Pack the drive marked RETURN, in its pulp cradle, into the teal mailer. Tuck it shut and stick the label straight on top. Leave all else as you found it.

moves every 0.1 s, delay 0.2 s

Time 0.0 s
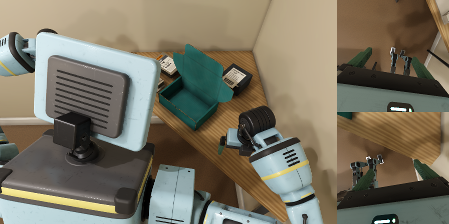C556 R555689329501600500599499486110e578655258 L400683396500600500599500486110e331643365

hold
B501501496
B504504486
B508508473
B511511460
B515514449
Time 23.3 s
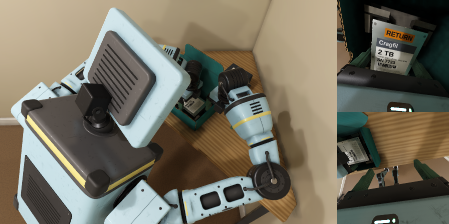C556 R546694370500600500573500432110e565663299 L519731411500600500568500573101e445661427

hold
L500496500
L499486500
L497473499
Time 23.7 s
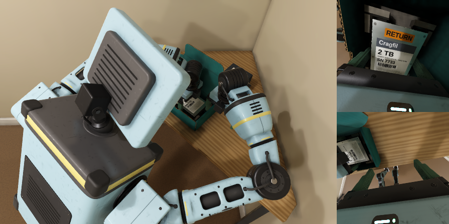C556 R546694370500600500573500432110e565663299 L519730411500600500568500573108e445661427

L493460498
L491452498500501498500
L492449502501501494500
L495449506501501492460
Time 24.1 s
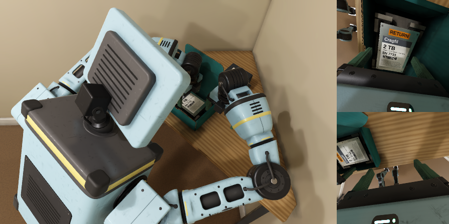C556 R546694369500600500573500432110e565663299 L517714410501600500569499573108e441653428

L500450509501501491460e483476502
L505450511501501491460e486478499
L507448512501501491500e489480497
L507450513501501491500e492482496
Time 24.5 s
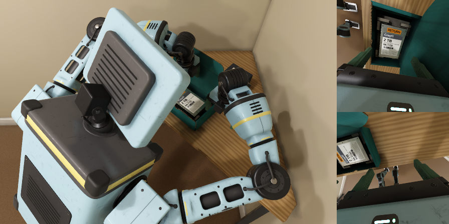C556 R546694370500600500573500432110e565664299 L516695413513599502569490572108e434645429

L507450513501501491460
L510452515501500491460
L516460520501500492470
L519473521502501494500
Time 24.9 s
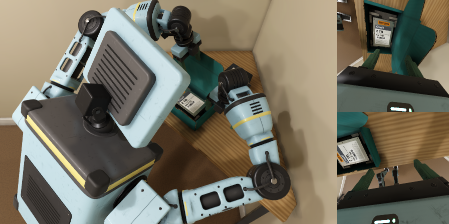C556 R546694369500600500573500432110e565663299 L520672419527596503568479570063e430636427

L517488518
L512498512501500499500
hold
L501500501
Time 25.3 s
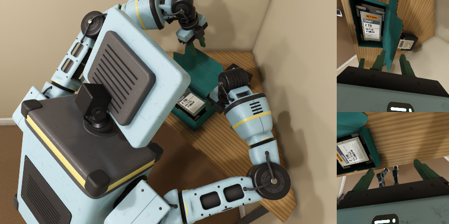C556 R546694369500600500573500432110e565663299 L527662427533594505567473569040e434634424

hold
hold
hold
L497508498499500501500
L494514496498500502496
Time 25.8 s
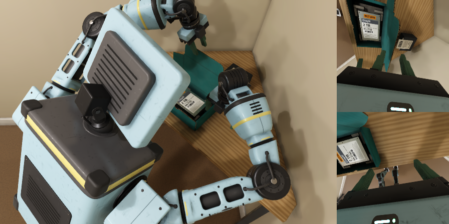C556 R546694369500600500573500432110e565663299 L527663428533594505567473569040e435635423

L491515493
L490512491499500501483
L492507493
L496504496500500499478
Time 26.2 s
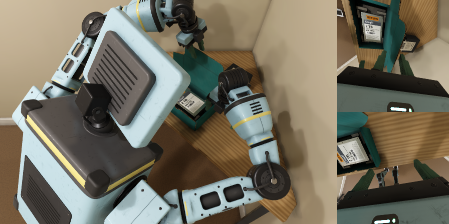C556 R546694370500600500573500432110e565663299 L524668426532595503567475570029e432637426

L500503498505500494500
L501504501511500489500
L502505502514500487500e479494508
L503506503514500486500e480494507
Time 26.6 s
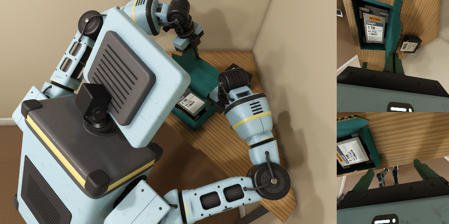C556 R546694370500600500573500432110e565663299 L523669424535594506566471569002e429637428

L503507504514500487500e484501508
L503508504514500487500e488509510
L504509504514500487500e491510509
L504510504513500487500e492507507
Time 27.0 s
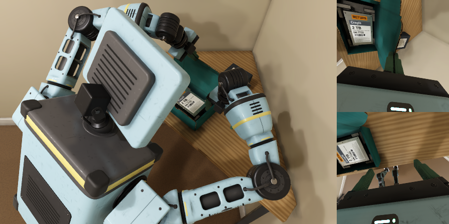C556 R546694369500600500573500432110e565663299 L524671425552582524558445560002e420635432

L504511504513500487500
L504512504513500487500
L504513505513500487500
R501500501500501500490 L504514504511500489500
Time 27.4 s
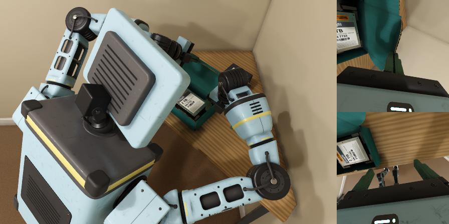C556 R546694369500600500573500432110e565664299 L525674426569559542542420544002e416639435

R505498505502506500500e499492499 L499519500506500494500
R510495510505511499500e499488496 L494525494501500499520
R514493512507515499500e499490496 L490533490496500505500
R515493514508517500500 L487532488494500507525e501506502
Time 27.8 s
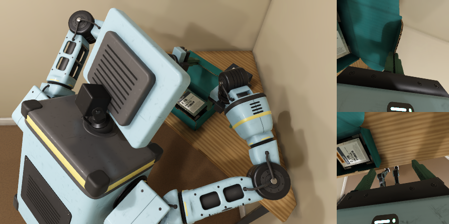C556 R547693371500600502569502428100e565661298 L525678426577540550528409529003e416644438

R515492514508517500500 L484525484493500507500e499501501
R515491514508517499500 L482515482492500507540e498496499
R515493513507517499500 L485500486494500507540
R516492513508517499500 L491482493495500506540
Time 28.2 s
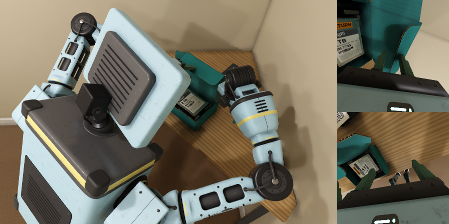C556 R553690377502599514549511413100e565659297 L518690419574549546535414536043e416645438

R515492513508517499500 L493473502493499507535
R515492513507517499500 L490472512492499508500e481493503
R515492514508517499500 L478482523493500507500e470507511
R515492513508517499500 L467495533494501506500e458513514
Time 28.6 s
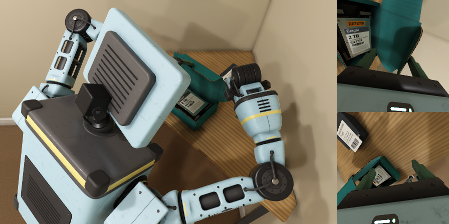C556 R559687382507597523528520406100e564658297 L515684417569559542542420543093e413641437

R515492513508517499500 L464499538495501505500e454514512
R515492513507517499500 L470499541497500505500e459511508
R515492512507516499500 L485501544500502510500e481505503
R516493512508517499500 L498501547502505515500e501500500
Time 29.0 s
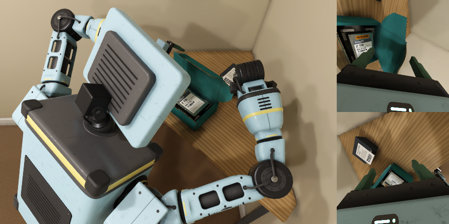C556 R566683388515594531503531405100e564657298 L502679430564569535549429550100e396645442

R516494512508517499500 L508501548503506517500e519497498
R514496513507516499500 L513501549504506517500e529495496
R512500515507514499500 L516505546504506516500
R510508518506511500500 L518513540504505514500
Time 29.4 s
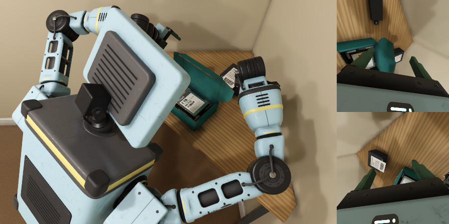C556 R572680393525590536479542411100e563656301 L499679450551579533564439546100e394646442

R506521523503506500500 L521526526502502508500
R501532526 L523534514
R498528521 L518530507501500500500
R498517513 L511519503
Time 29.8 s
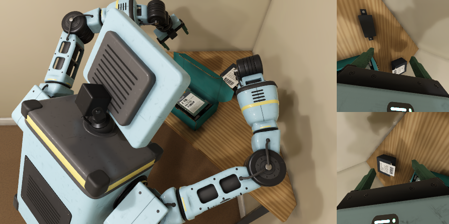C556 R576684401531587539465548420100e562658306 L506685467537587533578452539100e409647441

R499507505 L505508500
hold
R500500500
hold
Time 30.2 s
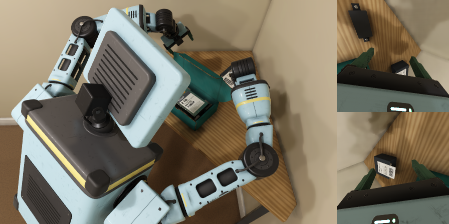C556 R576692408532587539465549420100e560662312 L512694469537587533578451539100e414651441

hold
R495500502 L502500495
R490500504 L504500491
R488500502 L503500488
R488499499 L499500487
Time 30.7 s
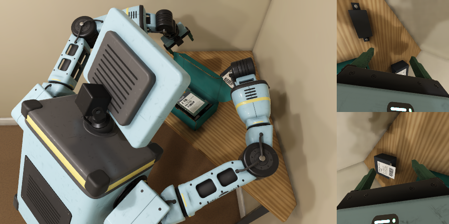C556 R574692409531587539466549420100e560662312 L513694467537587533578451539100e415651440

R487499496 L496499487
R484498495 L495498485
R480496495 L495496481
R476494495 L495494476
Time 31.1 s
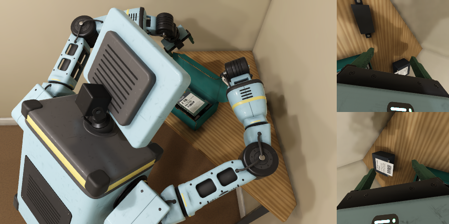C556 R570692408532586539466549420100e560662312 L512694463537587534578451539100e414651441

R474492494 L494492473e496490498
R474491493 L493491474e496488497
R472489495500501501500 L496490473
R472489499500501502500 L499490472
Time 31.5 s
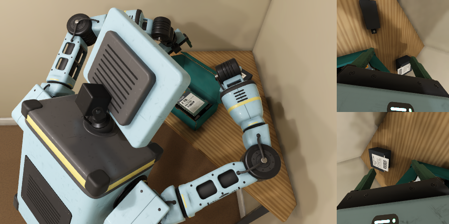C556 R562691405532586539467549419100e561660310 L509693454537586533578451538100e411648441

R474492503503498505500 L503492473496503496500
R478498504507495507485 L505497478493505493485
R486503502509493509500 L502502486491507492500
R492504498509492510467 L498505492490508491463
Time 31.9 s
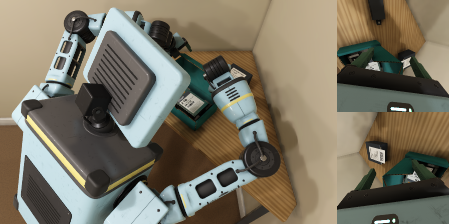C556 R549687404527586543466550421100e561659310 L509689442542586529577449538100e409646440

R492505492508493510500 L493505493491507491500
R489506488507495508483 L488507490493506493483
R486509485504497504500 L485510486495503496500
R483513483 L483513483498501499500
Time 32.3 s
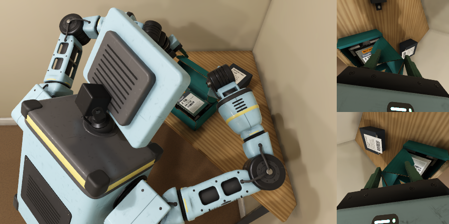C556 R544688402510583555467555424056e565666301 L507690437555582514574444537056e399653444

R483517483 L484517482e487503502
R484521484500500501500 L485521484e491503501
R487522488 L488522488
R490523490 L491523490
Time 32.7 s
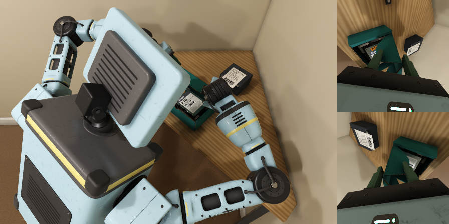C556 R538694395508581558467557425054e566670295 L500696430557581510574443537054e393655445

R493522493e501507495 L494522493
R495519496 L496518496
R498512498 L498510498
hold
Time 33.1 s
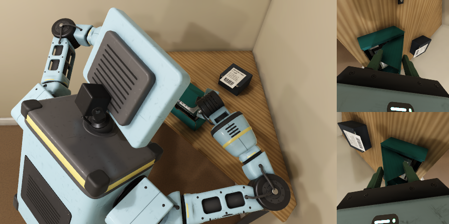C556 R534704391508581558467557425055e567673292 L497706426557581510574443537055e391659446

L501500500
hold
L500499501500500500518
L494494506
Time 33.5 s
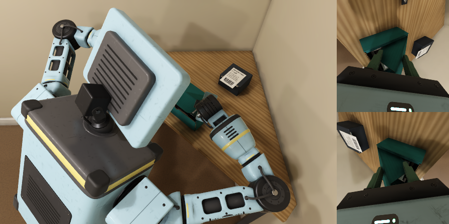C556 R534705390507581558467557425055e567674292 L496708426557582510574444537054e391659446

L488487509499499500500
L485481506495495501500
L485477501490490503500e488488497
L486475497488488504500
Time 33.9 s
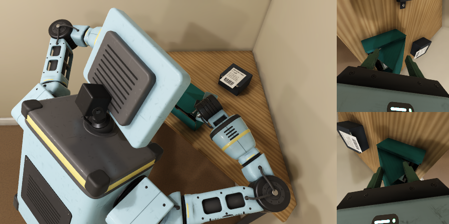C556 R534706390507581558467557425055e567674292 L492702428556582509573445541072e386658445

L488475494488488504500
L494478489489489503500
L503483482491492503500
L517492473495496502500
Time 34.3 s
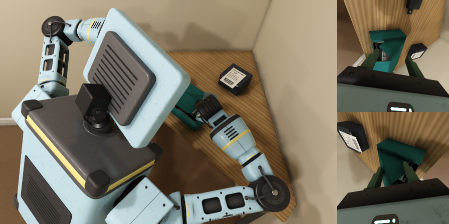C556 R534706390508581558467557425055e567674292 L487692425551586504566458562072e385653444

L528498466e538486495
L533502462e544485492
L532503464e541488491
L524512474
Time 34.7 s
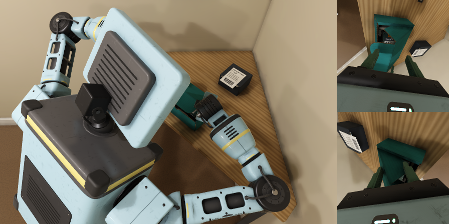C556 R534705390507581558467557424055e567674292 L498690412549587502564462566072e399647442

L514521487
L508525498
L506525504
L508523508
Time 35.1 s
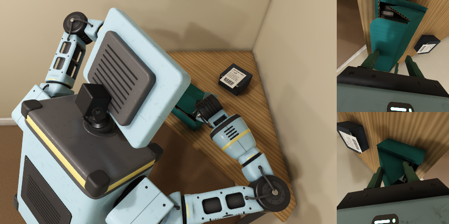C556 R534706390507581558467557424054e567674292 L505696404549587502564462566072e409647440

L510520510
L510516510
L508514508e504504500
L503513505
